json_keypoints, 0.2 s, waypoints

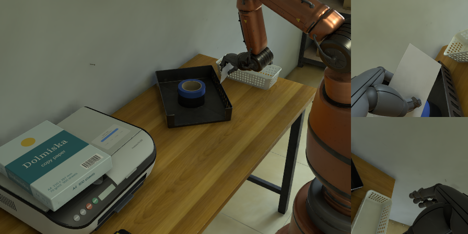R 609 51 293, 0 0 -100, 100 0 0, 81, tips 13 -10 103, 18 89 104, 3 90 105, -11 90 102. L 504 216 161, 39 3 -92, -92 -8 -39, 0, tips 13 -36 104, 17 -49 105, 3 -43 106, -10 -41 102. Camera -659 1043 962, 73 -37 -58, -47 -88 -3
{"right": {"points": [609.4, 51.4, 413.2, 559.0, 51.5, 293.2, 659.6, 51.4, 293.2], "thumb": [12.5, -10.3, 103.3], "index": [17.8, 89.0, 104.3], "middle": [3.3, 89.6, 105.3], "ring": [-10.6, 89.9, 102.2]}, "left": {"points": [456.8, 211.7, 271.3, 494.8, 215.0, 157.1, 513.1, 216.5, 165.0], "thumb": [13.2, -36.2, 103.9], "index": [17.5, -48.5, 105.1], "middle": [2.7, -42.7, 105.6], "ring": [-10.1, -40.5, 102.0]}}

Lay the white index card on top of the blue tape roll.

{"right": {"points": [609.4, 51.6, 413.3, 559.0, 51.6, 293.3, 659.6, 51.5, 293.3]}, "left": {"points": [478.6, 254.3, 264.8, 529.2, 257.4, 155.5, 546.5, 258.8, 165.4], "thumb": [13.7, -50.6, 97.9], "index": [17.4, -40.6, 102.4], "middle": [3.8, -35.1, 101.7], "ring": [-10.1, -41.3, 101.9]}}
